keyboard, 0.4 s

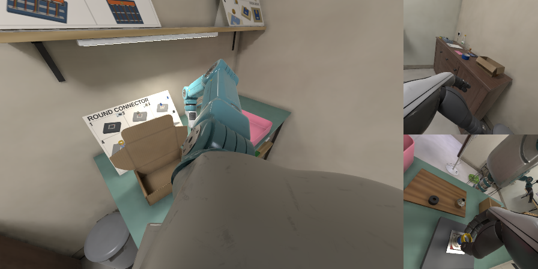R -48 485 596, -10 98 14, 14 15 -98, 18, tips 15 31 124, 24 64 125, 6 64 125. L -350 418 -253, -31 52 79, 90 -11 43, 96, tips 15 12 123, 21 -106 124, 4 -106 125. Base. Head -86 39. Camera 564, 0 63 77, 100 0 0

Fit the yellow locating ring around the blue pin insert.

R> f3 k1 x15
